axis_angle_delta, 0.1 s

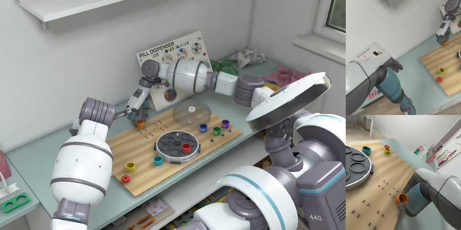R 909 -14 42, 0 0 -100, -12 99 0, 16, tips 22 31 153, 23 82 154, 9 54 89. L 613 383 288, 0 0 -100, -100 0 0, 119, tips 22 14 152, 30 -130 154, 6 -130 154. Base. Camera -297 808 1147, 61 -52 -59, -65 -76 0

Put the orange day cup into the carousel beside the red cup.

right position: -0.6 0.1 1.8; gripper: 0.2; thumb: 0.1 0.9 -0.2; index: 0.1 -0.9 -0.2; middle: 0.0 0.0 -0.4
left position: 0.0 0.0 0.0
base: 0.0 0.0 0.0
